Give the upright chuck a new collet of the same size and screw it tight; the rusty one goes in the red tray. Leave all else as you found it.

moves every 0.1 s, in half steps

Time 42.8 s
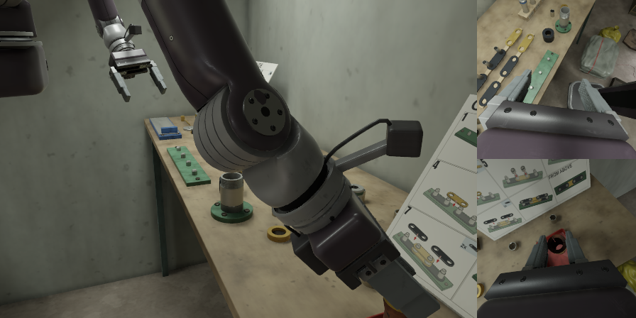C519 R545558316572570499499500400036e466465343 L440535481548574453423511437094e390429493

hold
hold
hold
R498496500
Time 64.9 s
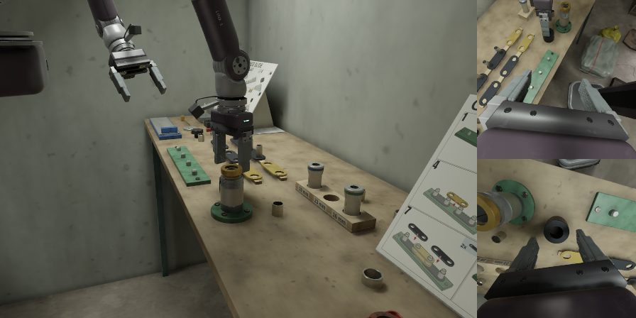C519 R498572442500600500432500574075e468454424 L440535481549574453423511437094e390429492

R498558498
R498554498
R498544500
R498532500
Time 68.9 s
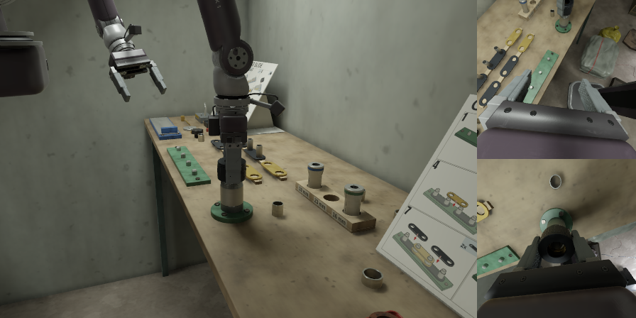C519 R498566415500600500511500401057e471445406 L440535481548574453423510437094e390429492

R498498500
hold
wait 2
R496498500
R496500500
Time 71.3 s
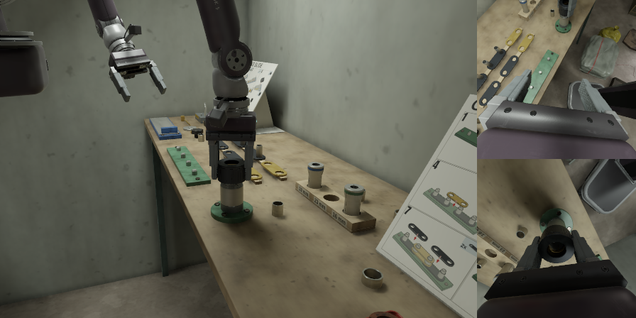C519 R498567415500600501402500518057e472446406 L440535481548574453423510437094e390429492

R498498498498620500500
R498498498498620500500
R496498498498620500500
R496498498498620500500
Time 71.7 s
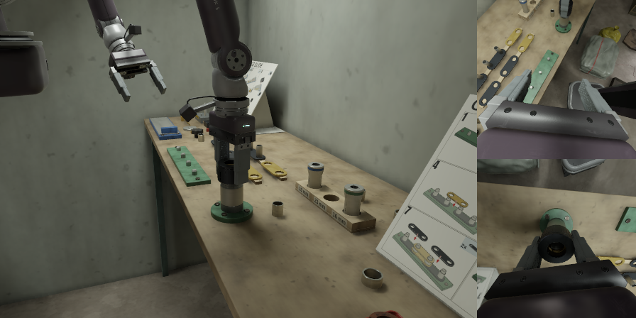C519 R498567415501600501452500588057e471446406 L440535481548574453423510437094e390429492

R496498498498622502500
R496498498498622502500
R496498500498620502500
R496498500498620502500
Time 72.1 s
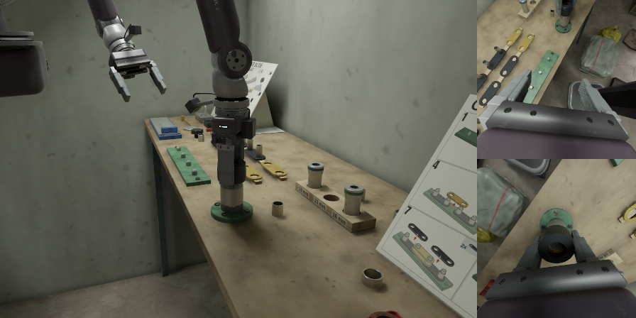C519 R498567415501600500528499596057e471446406 L440535481548574453423510437094e390429492

R496498500498620502500
R496498500500620502500
R496498500500620502500
R496498500500620502500
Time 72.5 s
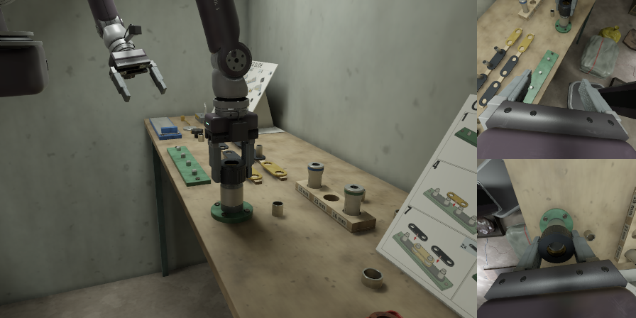C519 R498567415501600500592499539057e471446406 L440535481548574453423510437094e390429492

R496498500500620502500
R496498500500622502500
R496498500500622502500
R498498500500620502500
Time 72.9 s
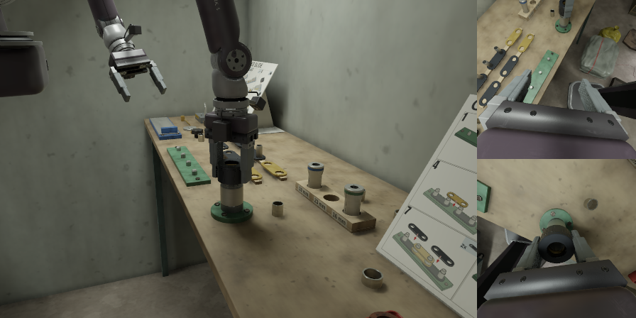C519 R498567415501600500588499452057e472446406 L440535481548574453423510437094e390429492

R498498500500612502500
R498498500500572502500
hold
hold
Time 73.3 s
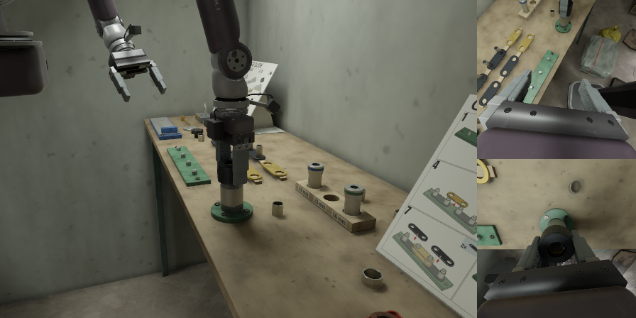C519 R498567415501600500551500414057e472446406 L440535481548574453423511437094e390429492

hold
R498498500500494502511
R498498500500482502500
R498500500500442502500
R496500498500402500500
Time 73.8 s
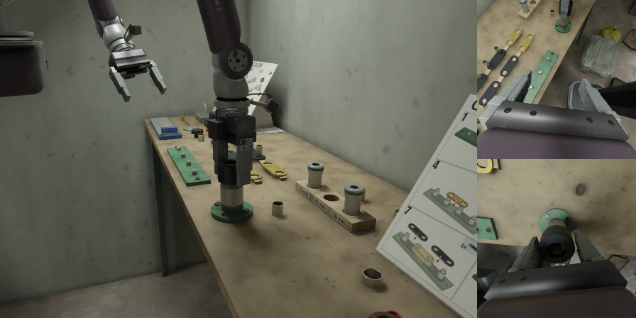C519 R499567415500600500567500426068e472446406 L440535481548574453423510437094e390429492

R496498498502384500500
R498496500502380500500
R498498500500380500500
R498498500500378500500
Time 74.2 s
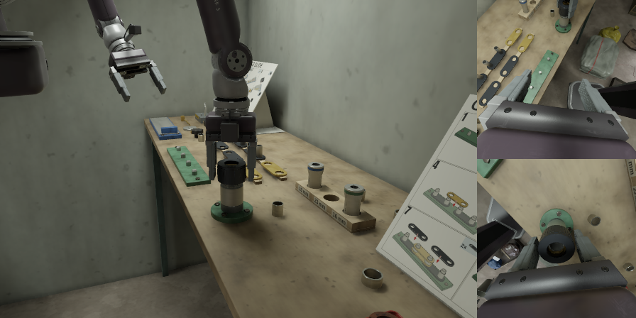C519 R498567415500600500600500492068e472446406 L440535481548574453423510437094e390429492

R498498500500378500500
R498498498500378500500
R498498498500380500500
R498498498500380500500
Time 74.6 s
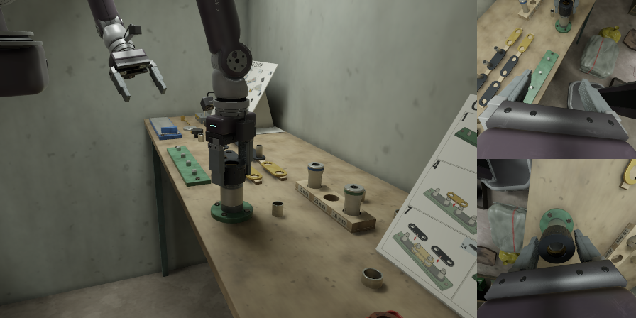C519 R498567415500600500568500573068e472446406 L440535481548574453423510437094e390429492

R498498500500380502500
R496498500500380502500
R498498500502380500500
R498498500502380500500
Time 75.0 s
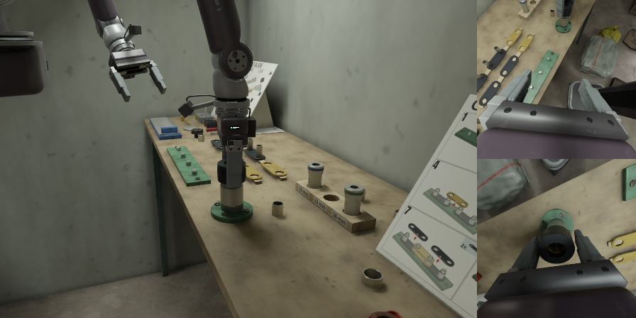C519 R498567415500600500474500597068e472446406 L440535481548574453423510437094e390429492

R498498498500380500500
R498498498500378500500
R498498500500378500500
R498498500500380500500
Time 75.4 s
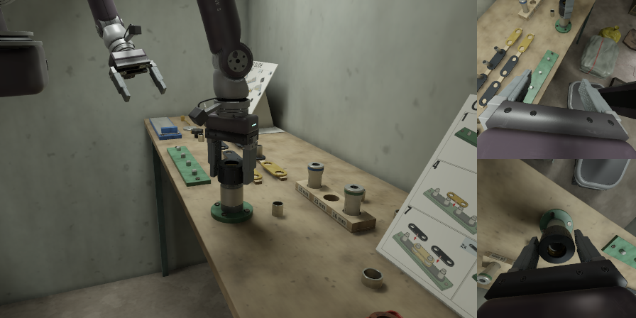C519 R498567415500600500409500540068e472446406 L440535481548574453423510437094e390429492

R498498500502380500500
R498498500502380500500
R498498498500380498500
R498498498500380498500
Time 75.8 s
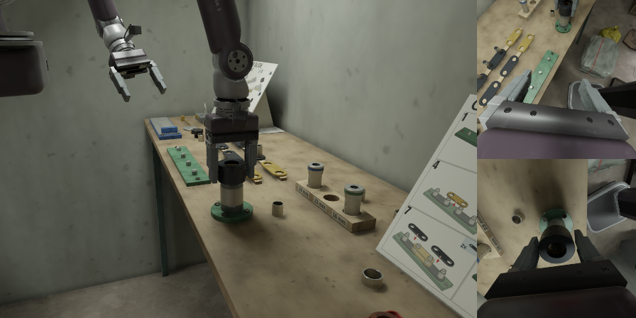C519 R498567415500600500411500454068e472446406 L440535481548574453423510437094e390429492

R498498500500380500500
R498498500500380500500
R498498500502378500500
R498498500502388500500
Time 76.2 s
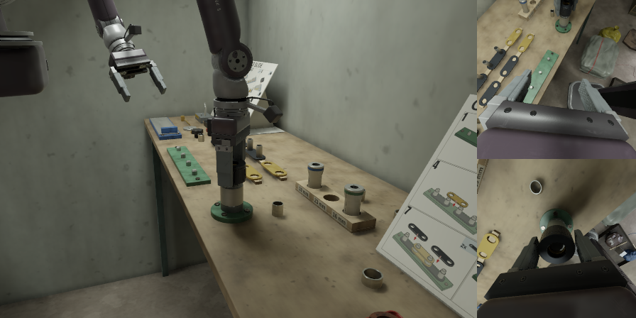C519 R498567415500600500480500402068e472446406 L440535481548574453423510437094e390429492

R498498498500430500500
R496498498500474500500
hold
R498498500500500500500
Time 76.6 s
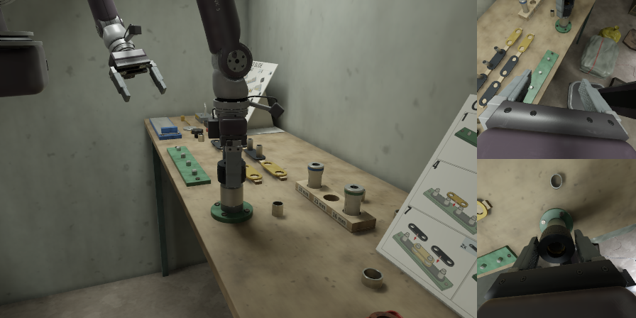C519 R498567415500600500512500401068e472446406 L440535481548574453423510437094e390429492

hold
R498498500500502500460
R498498500500506500460
R498498500500518500460
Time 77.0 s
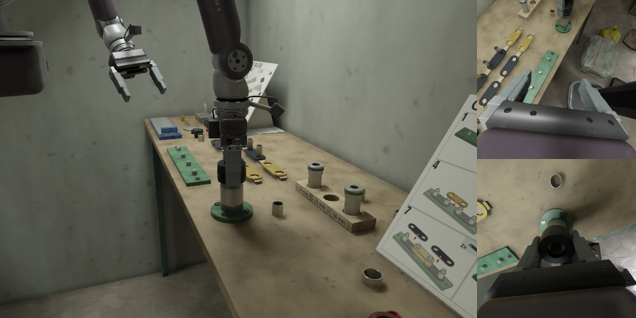C519 R498567415500600500510500401058e472446406 L440535481548574453423510437094e390429492

R498498500500558500490
R498498500500598500490
R498498500500618500490
R498498500498622500500
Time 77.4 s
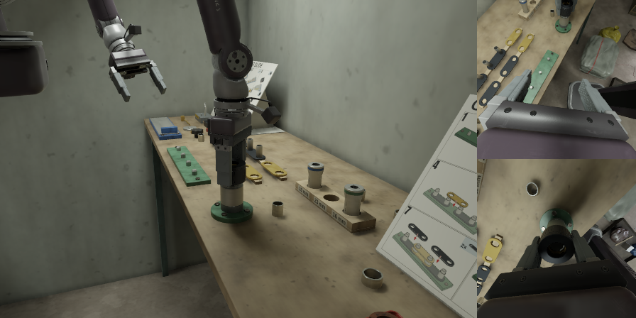C519 R498567415500600500451500413058e472446406 L440535481548574453423510437094e390429492

R498498498498620500500
R498498498498620500500
R498498498498620500500
R498498500498622500500
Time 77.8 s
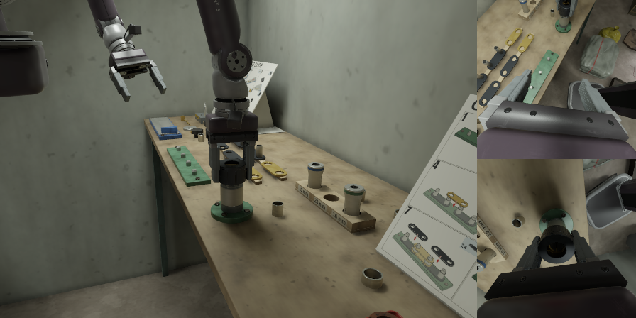C519 R498567415500600500401500484058e472446406 L440535481548574453423510437094e390429492

R498498500500620500500
R498498500500620500500
R498498500498620500500
R498498498498622500500
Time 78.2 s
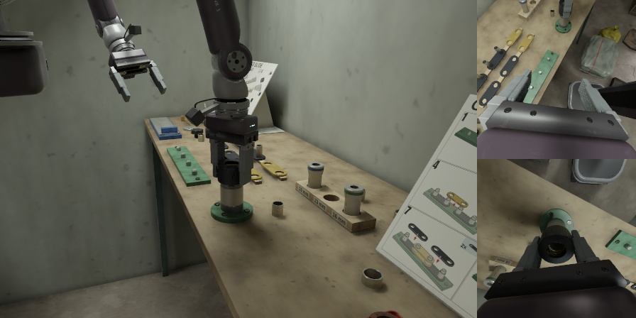C519 R498568415500600500426500567058e472446406 L440535481548574453423511437094e390429492

R498498498498622500500
R498498498498622500500
R498498498498620500500
R498498500498620500500
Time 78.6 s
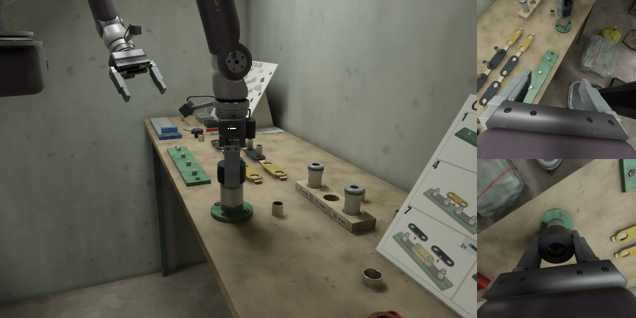C519 R498568415501600500507500600058e472446406 L440535481548574453423510437094e390429492

R498498500498620502500
R498498500498620502500
R498498498500622502500
R498498498500622502500
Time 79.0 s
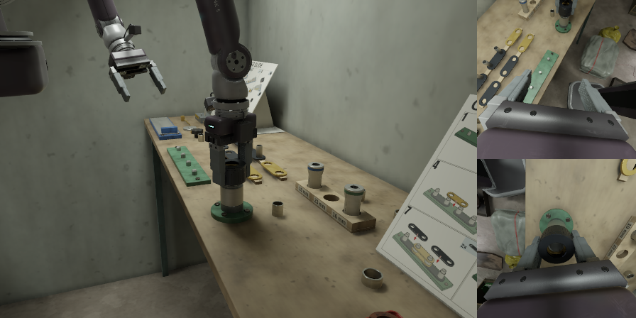C519 R498568415501600500582499558058e472446406 L440535481548574453423510437094e390429492

R498498500500622502500
R498498500500622502500
R498498500500620502500
R498498500500620502500
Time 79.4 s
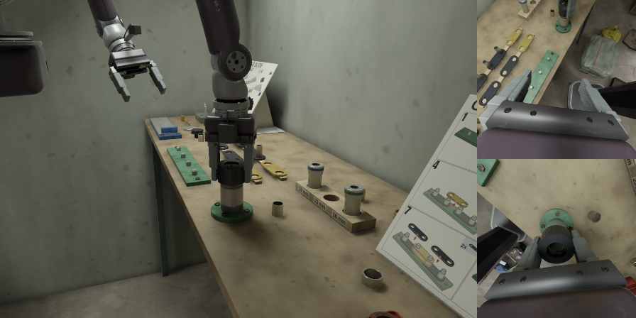C519 R498568415501600500596499472058e472446406 L440535481548574453423511437094e390429492

R498498500500622502500
R498496500500614502500
R498496500500572502500
hold
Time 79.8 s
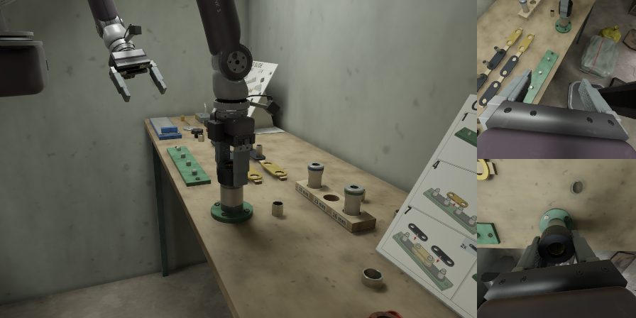C519 R498568415500600500551500414058e472446406 L440535481548574453423510437094e390429492

R498496500500504500500
hold
hold
R498496500500494500510
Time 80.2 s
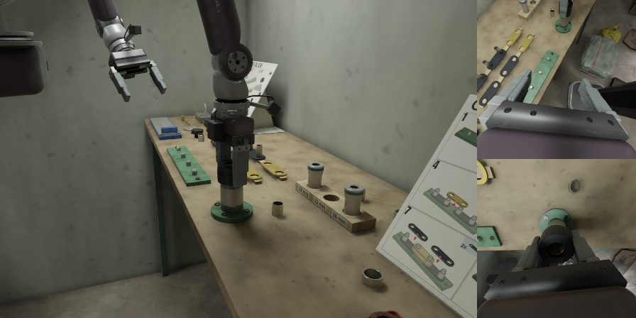C519 R498568415500600500550500413058e472446406 L440535481548574453423510437094e390429492

R498496500500480500500
R496498498500442500500
R496500498502402500500
R498498498502384500500
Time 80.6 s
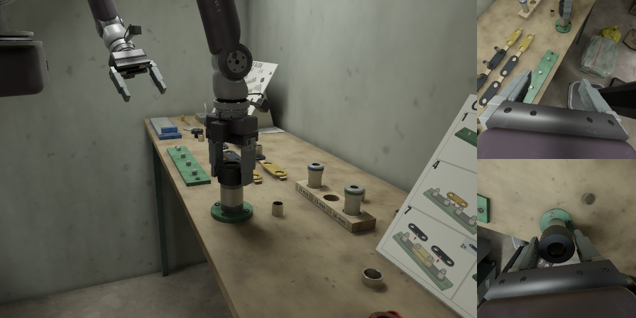C519 R498568415500600500586500449068e472446406 L440535481548574453423510437094e390429492

R498498500500380500500
R498498500500378500500
R496498500500378500500
R498498498500378500500
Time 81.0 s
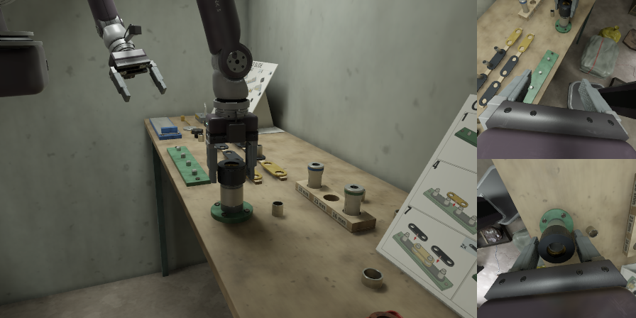C519 R498568415500600500593500536068e472446406 L440535481548574453423510437094e390429492

R498498498500380500500
R498498500500380500500
R498498500500380500500
R498498500500380502500
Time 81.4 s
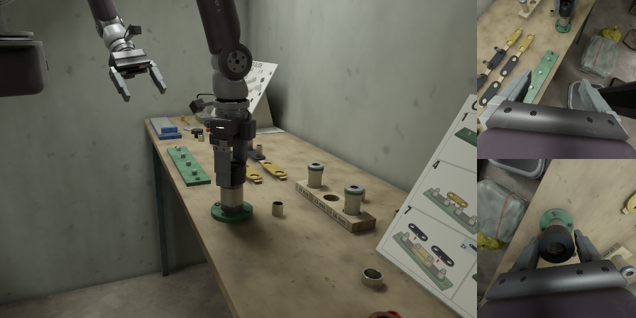C519 R498568415500600500530500595068e472446406 L440535481548574453423510437094e390429492

R496498498500380502500
R498498498502378500500
R498498500502378500500
R498498500500380500500
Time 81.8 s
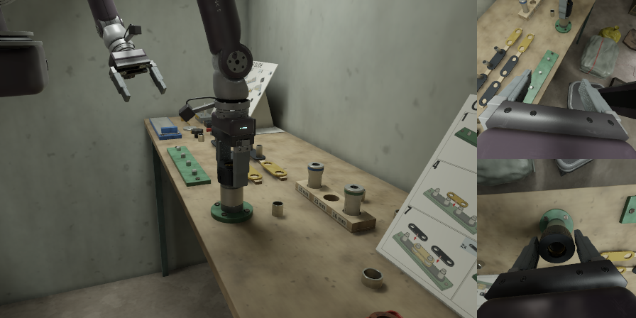C519 R498568415500600500445500583068e472446406 L440535481548574453423510437094e390429492

R498498500500378500500
R498498500500378500500
R498498498500380500500
R498498498500380500500
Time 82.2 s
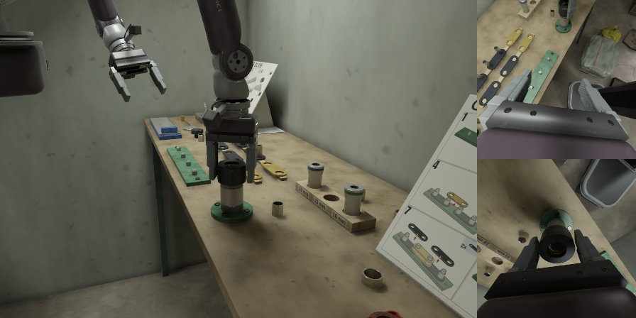C519 R498568415500600500400500509068e472446406 L440535481548574453423510437094e390429492

R498498500502378500500
R498498500502380500500
R498498500502380498500
R498498500500380498500
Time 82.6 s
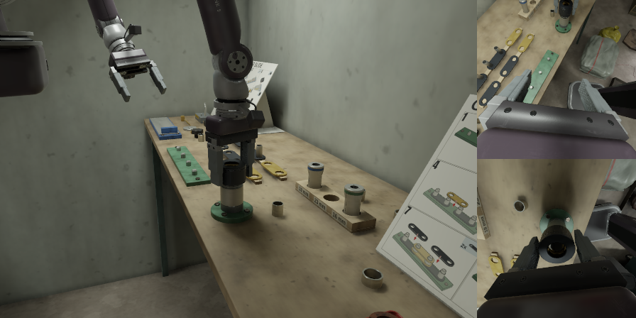C519 R499568415500600500431500428068e472446406 L440535481548574453423510437094e390429492

R496498498500378500500
R498498498500378500500
R498498500500388500500
R498498500500430500500
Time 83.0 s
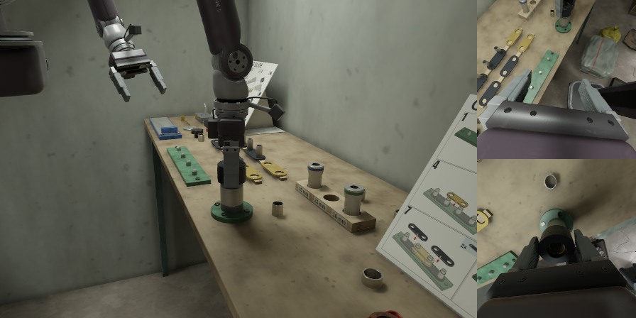C519 R498568415500600500507500400068e472446406 L440535481548574453423510437094e390429492

R498498500502474500500
hold
hold
R498498498500506500460
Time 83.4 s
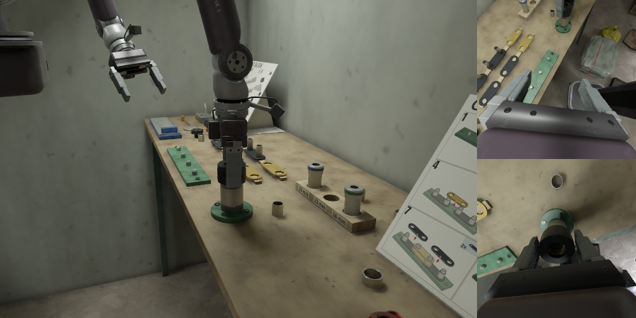C519 R498568415500600500512500401068e472446406 L440535481548574453423510437094e390429492

R498498498500520500460
R498498500498558500460
R498498500498598500490
R498498500498618500490
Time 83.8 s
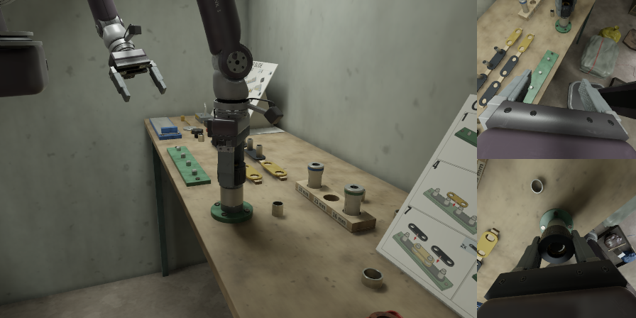C519 R498568415500600501461500408058e472446406 L440535481548574453423511437094e390429492

R498498500498622500490
R498498500498622500500
R498498498498620500500
R498498498498620500500
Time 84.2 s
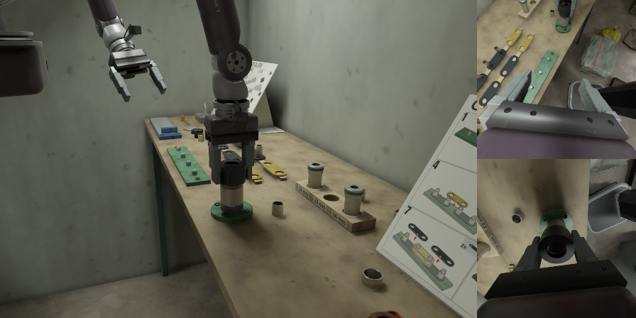C519 R498568415500600501404501473058e472446406 L440535481548574453423510437094e390429492

R498498500498620500500
R498498500498620502500
R498498500498622502500
R498498500498622502500
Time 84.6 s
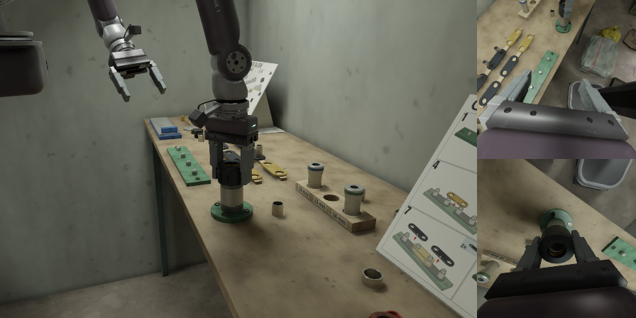C519 R498568415501600500413501549058e472446406 L440535481548574453423511437094e390429492

R498498500500622502500
R498498500500620502500
R498498500500622502500
R498498500500622502500
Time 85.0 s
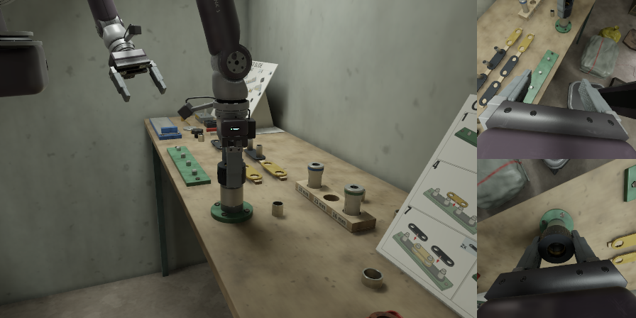C519 R498568415501600500495500600058e472446406 L440535481548574453423510437094e390429492

R498498500500622502500
R498496500500622500500
R498496500500620500500
R498496500500620500500
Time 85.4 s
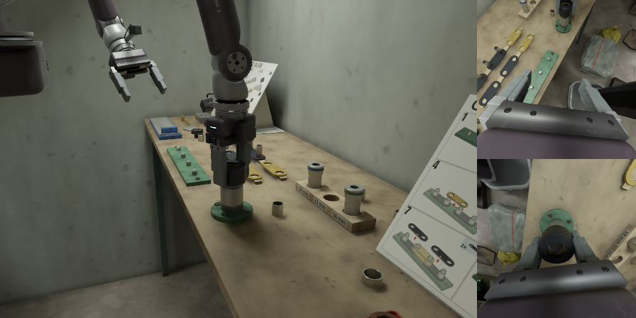C519 R498568415500600500575500567058e472446406 L440535481548574453423510437094e390429492

R498496500500620500500
R498496500500622500500
R498496498500622500500
R498496498500620500500
